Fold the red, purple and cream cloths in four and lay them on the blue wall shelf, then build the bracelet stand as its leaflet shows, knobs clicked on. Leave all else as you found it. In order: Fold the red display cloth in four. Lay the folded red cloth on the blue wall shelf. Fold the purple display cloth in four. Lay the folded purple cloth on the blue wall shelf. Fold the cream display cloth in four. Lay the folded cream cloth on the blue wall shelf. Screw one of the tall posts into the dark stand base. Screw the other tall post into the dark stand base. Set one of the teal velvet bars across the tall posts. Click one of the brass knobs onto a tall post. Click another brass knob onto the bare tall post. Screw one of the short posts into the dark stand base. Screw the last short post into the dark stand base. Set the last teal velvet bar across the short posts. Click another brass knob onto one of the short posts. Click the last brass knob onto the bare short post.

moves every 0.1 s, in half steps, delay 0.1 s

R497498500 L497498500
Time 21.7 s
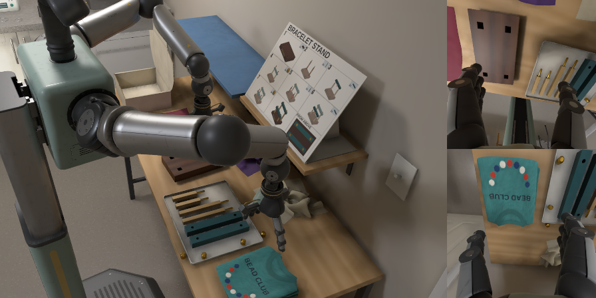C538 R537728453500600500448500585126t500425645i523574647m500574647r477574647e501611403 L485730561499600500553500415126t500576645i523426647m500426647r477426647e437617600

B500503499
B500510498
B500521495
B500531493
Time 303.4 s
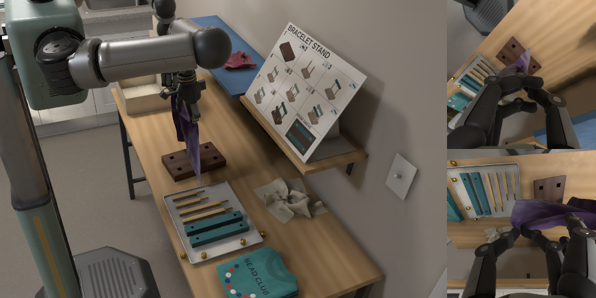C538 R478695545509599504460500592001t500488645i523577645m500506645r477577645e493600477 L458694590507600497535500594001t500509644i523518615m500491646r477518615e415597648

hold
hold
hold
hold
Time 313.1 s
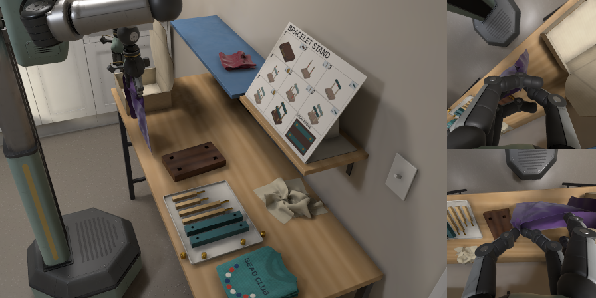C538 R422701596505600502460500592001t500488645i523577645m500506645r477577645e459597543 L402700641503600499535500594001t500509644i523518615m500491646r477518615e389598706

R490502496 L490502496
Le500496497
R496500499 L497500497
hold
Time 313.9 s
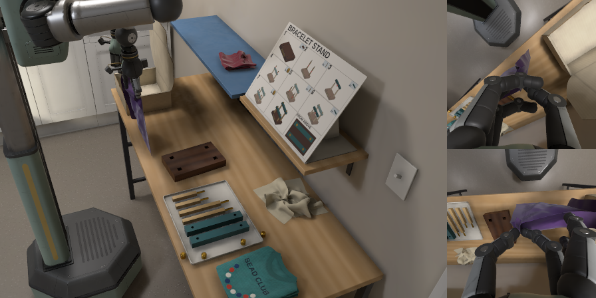C538 R420702595505600502460500592001t500488645i523577645m500506645r477577645e459598543 L400701640503600499535500594001t500509644i523518615m500491646r477518615e390598705

R497500500
L500500500
hold
L499498499
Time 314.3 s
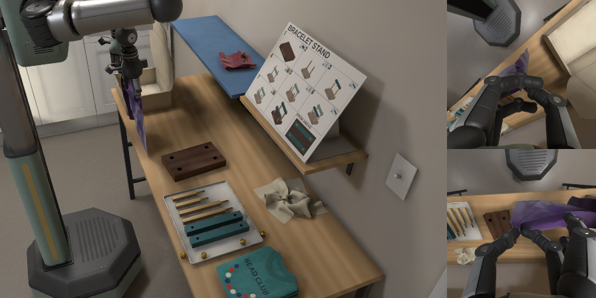C538 R420702595505600502460500592001t500488645i523577645m500506645r477577645e459598543 L401701640503600499535500594001t500509644i523518615m500491646r477518615e390598705

hold
hold
hold
hold
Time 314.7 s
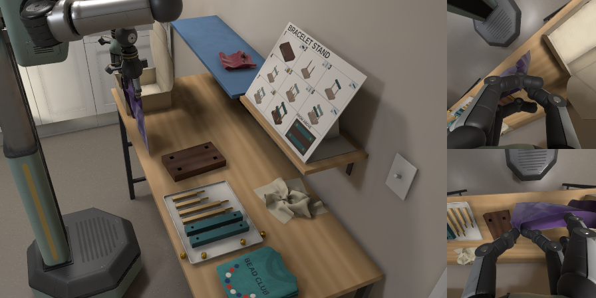C538 R420702595505600502460500592001t500488645i523577645m500506645r477577645e459598543 L401701640503600499535500594001t500509644i523518615m500491646r477518615e390598705

hold
hold
hold
hold
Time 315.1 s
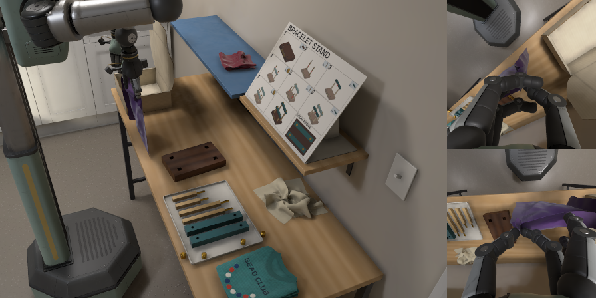C538 R420702595505600502460500592001t500488645i523577645m500506645r477577645e459598543 L401701640503600499535500594001t500509644i523518615m500491646r477518615e390598705

hold
hold
hold
hold
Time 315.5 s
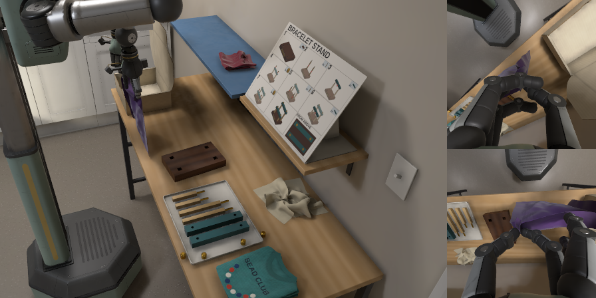C538 R420702595505600502460500592001t500488645i523577645m500506645r477577645e459598543 L401701640503600499535500594001t500509644i523518615m500491646r477518615e390598705

hold
hold
hold
hold
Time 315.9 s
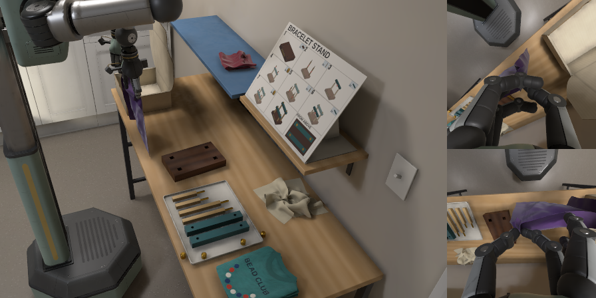C538 R420702595505600502460500592001t500488645i523577645m500506645r477577645e459598543 L401701640503600499535500594001t500509644i523518615m500491646r477518615e390598705

R500502500 L500502500
R501504501 L501506501
R506510503 L506510503
R511516505 L510516504
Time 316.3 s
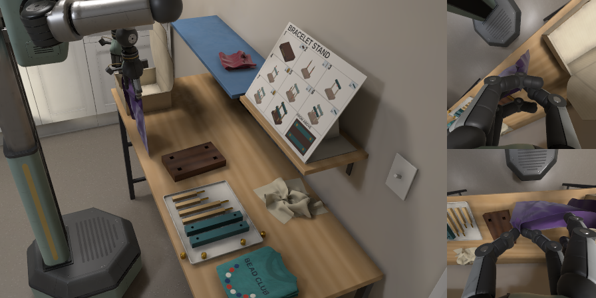C538 R421703596505600502460500592001t500488645i523577645m500506645r477577645e459599543 L401702640503600499535500594001t500509644i523518615m500491646r477518615e390598705

R516522507e501512501 L516522507
R520528508 L520528508
R522528509 L522530509
R522528509 L522528509500500497500
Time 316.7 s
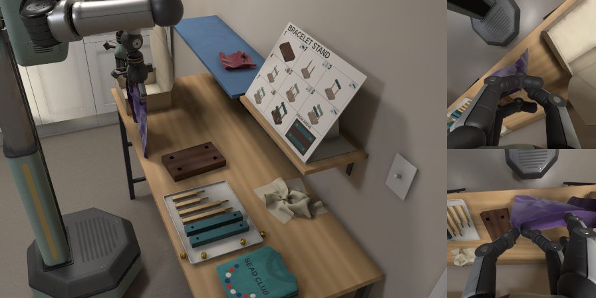C538 R425708597504600502460500592001t500488645i523577645m500506645r477577645e459602544 L405708642503600499535500594001t500509644i523518615m500491646r477518615e390602706

R524526509 L524526509
R524526509 L524526509
R524524509 L526524508
R524524509 L526524508
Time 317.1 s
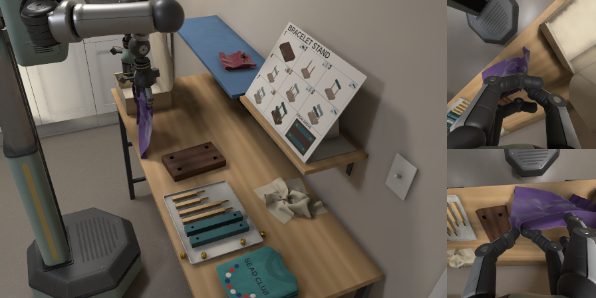C538 R431715600505600502460500592001t500488645i523577645m500506645r477577645e460606543 L411714644504600499535500594001t500509644i523518615m500491646r477518615e390607706

R524524509 L526524508
R526524511 L526526508
R526524511 L526526508
R524526509 L526526508
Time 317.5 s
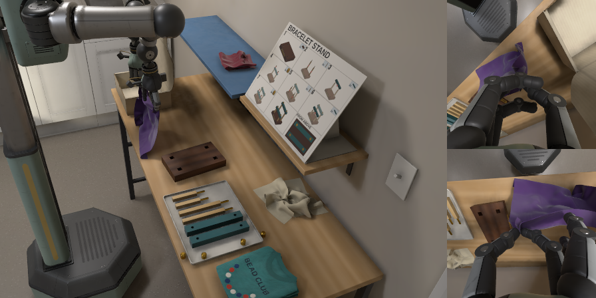C538 R437720602505600502460500592001t500488645i523577645m500506645r477577645e460610543 L417719646504600499535500594001t500509644i523518615m500491646r477518615e391610706

R522526509e499512510 L523526508e510514493
R522526509 L523526508e510510490
R524526509e500508506 L523526508e510514490
R523528508e499516507 L524526506
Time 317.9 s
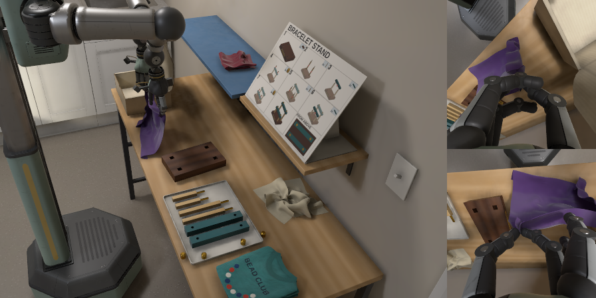C538 R442727604505600502460500592001t500488645i523577645m500506645r477577645e460613545 L423726648503600499535500594001t500509644i523518615m500491646r477518615e393613704

R523526508e499520507 L524528506
R522526509 L523528505
R524526509 L523526505
R523528508 L523526508
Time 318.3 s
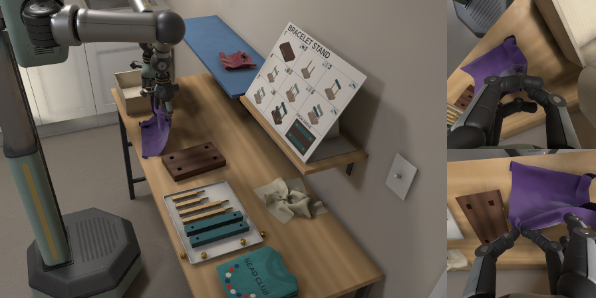C538 R448733606505600502460500592001t500488645i523577645m500506645r477577645e460617546 L429732649504600498535500594001t500509644i523518615m500491646r477518615e394618702

R523528508 L521530506
R523528508 L523528505
R522528509 L523528505
R520526508 L523526505
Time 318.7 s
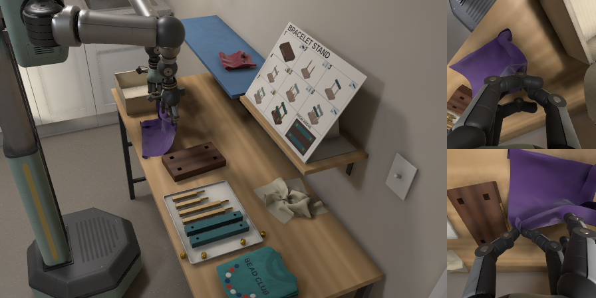C538 R453739608505600502460500592001t500488645i523577645m500506645r477577645e460621548 L434738651504600498535500594001t500509644i523518615m500491646r477518615e396622700

R517522505 L519524504
R513518504 L513518504
R507512504 L507512501
R504506501 L503506500e507500490
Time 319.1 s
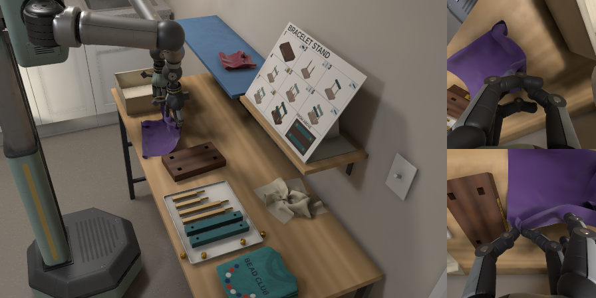C538 R457745609505600502460500592001t500488645i523577645m500506645r477577645e459624550 L438743652504600499535500594001t500509644i523518615m500491646r477518615e397626698

L500502500
hold
R497498500
hold
hold
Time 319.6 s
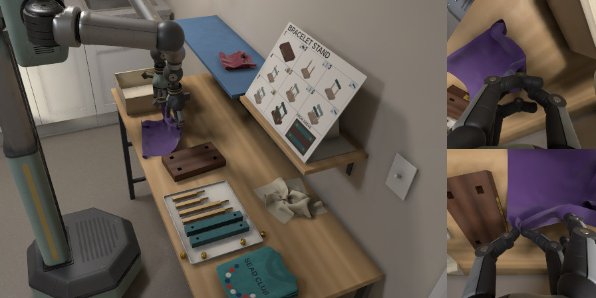C538 R458745609505600502460500592001t500488645i523577645m500506645r477577645e459625550 L439744652504600499535500594001t500509644i523518615m500491646r477518615e398626696

R496494499 L496494499500498500500
R494490497 L494490497501496501500
R490482496499500501500 L490482496501494501500
R486474495 L486474495500490500500
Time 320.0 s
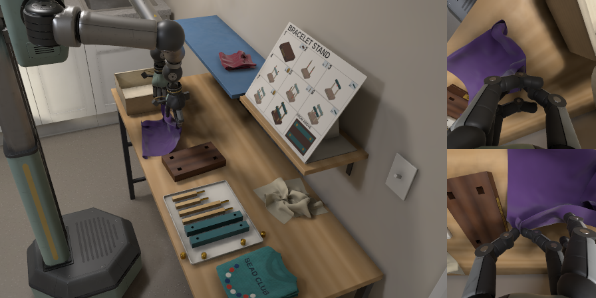C538 R457744609505600502460500592001t500488645i523577645m500506645r477577645e459625550 L438743652503600499533500594001t500509644i523518615m500491646r477518615e398625697

R480464492 L481464496499486501500
R477458489499500501500e503472494 L477458495500484503500
R474456489e503468494 L473454494500484503500
R474458489499500504500 L474456492501484501500
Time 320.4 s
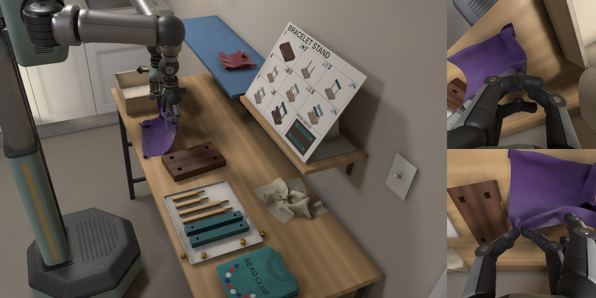C538 R453736608504600501460500592001t500488645i523577645m500506645r477577645e460620548 L434735651502600499523500597001t500509644i523518615m500491646r477518615e396622699

R473458488 L474456492501482501500
R474458489 L473458494500484503500
R473458488497500503500 L474458492499484501500
R471458490 L471458492500482503500
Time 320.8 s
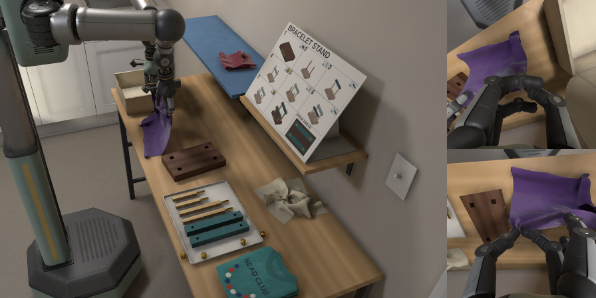C538 R448727605502600501460500592001t500488645i523577645m500506645r477577645e460614545 L429726649501600500511500599001t500509644i523518615m500491646r477519615e394617702

R471458490497500503500 L470458494500482503500
R470458488499500504500 L470458491500482503500
R470456488499502504500 L470456491499482504500
R469454490497502506500 L470454491500482506500e496470504
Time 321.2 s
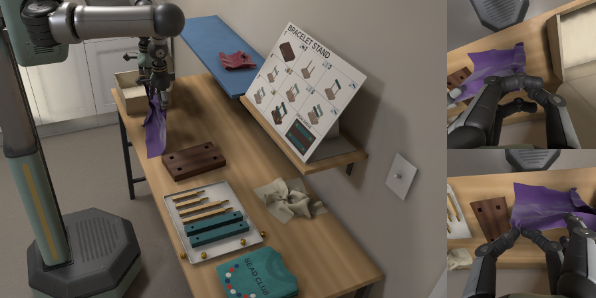C538 R442718603499600500460500592001t500488645i523577645m500506645r477577645e460609543 L423717648499600500497500600001t500509644i523518615m500491646r477519615e392613705

R469452490497502506500 L469452492499482507500
R469452490497502506500 L467452491497482506500e492462503
R470454488497502503500e496470496 L467454491499480504500e493454502
R467458488497502503500e496470496 L466456493500480506500e493460502
